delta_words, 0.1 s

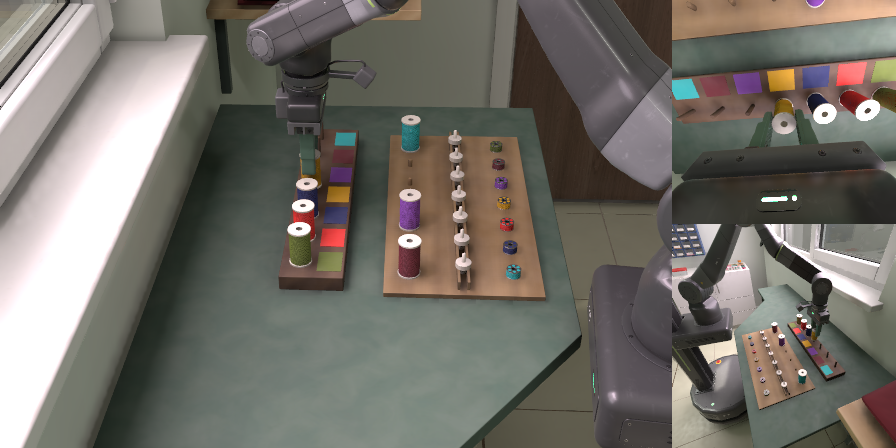R -56 726 1225, 0 100 0, -7 0 -100, 31. Camera 813, -1 57 82, 100 2 0

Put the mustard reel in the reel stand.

R down 15 tipaway 0 close 4
